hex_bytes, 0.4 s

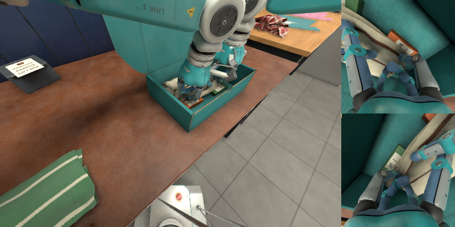R 176 256 355, -1 100 1, -48 -1 88, 1, tips 0 -2 119, 96 0 109, 0 12 123, 16 0 91. L 53 257 277, -10 99 11, 48 15 -87, 34, tips 0 11 123, 95 0 109, 0 -36 123, 16 0 92. Base. Head 0 52. Camera 292, 0 79 61, 100 0 0

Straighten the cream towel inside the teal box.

800800800800800800FFF8008008008008008008008008008008008007F07FD78D72783581FBA2800800800800800800800800800800800800800800800800800
